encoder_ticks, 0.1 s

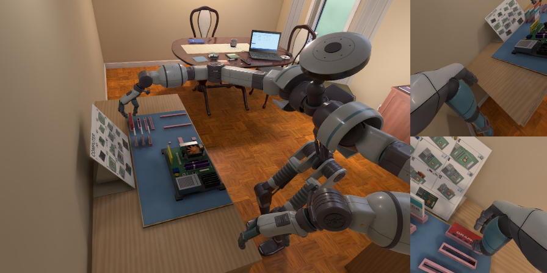R joints 101 59 -74 59 83 -49 -2, 895 -624 100, 0 0 -100, 100 1 0, 27, tips 21 34 153, 34 82 155, 9 82 155. L joints 56 100 -29 129 85 -49 18, 557 415 237, 0 1 -100, -94 34 1, 119, tips 22 14 152, 30 -130 154, 6 -130 154. Torso joints 429. Base. Camera 918 674 949, -31 -72 -63, -94 33 9
3192,2721,1205,2722,2994,1488,2028,27,21,34,153,34,82,155,9,82,155,2685,3186,1716,3511,3020,1495,2254,119,22,14,152,30,-130,154,6,-130,154,429,0,0,2048

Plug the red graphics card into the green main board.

3189,2719,1205,2721,2993,1491,2028,27,22,34,152,34,82,155,9,81,155,2685,3186,1717,3511,3020,1495,2254,119,22,14,152,30,-130,154,6,-130,154,429,0,0,2048
